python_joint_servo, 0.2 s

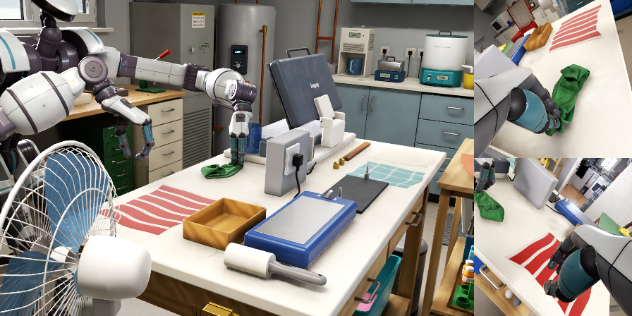R joints 83 53 -43 127 54 -90 44, 661 -189 1010, 0 0 -100, 97 23 0, 23, tips 22 36 153, 30 79 154, 6 79 154. L joints 102 54 -75 95 95 -55 -25, 787 211 913, 2 -3 -100, -51 86 -3, 0, tips 20 -48 154, 29 -66 155, 6 -65 155. Torso joints 410. Base. Camera 1574 -1301 1417, -44 85 -28, 88 47 4
right.servo_j([1.445, 0.921, -0.748, 2.213, 0.951, -1.567, 0.760])
right.gripper.move(0.023)
right.move_thumb(0.022, 0.036, 0.153)
right.move_index(0.030, 0.079, 0.154)
right.move_middle(0.006, 0.079, 0.154)
left.servo_j([1.780, 0.943, -1.312, 1.650, 1.658, -0.961, -0.433])
left.gripper.move(0.000)
left.move_thumb(0.020, -0.048, 0.154)
left.move_index(0.029, -0.066, 0.155)
left.move_middle(0.006, -0.065, 0.155)
torso.move(0.410)
base.move(0.000, 0.000, 0.000)

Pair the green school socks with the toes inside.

right.gripper.move(0.022)
right.move_index(0.030, 0.080, 0.154)
left.servo_j([1.794, 0.938, -1.303, 1.655, 1.657, -0.979, -0.417])
left.move_thumb(0.025, -0.083, 0.140)
left.move_index(0.029, -0.044, 0.145)
left.move_middle(0.007, -0.054, 0.149)
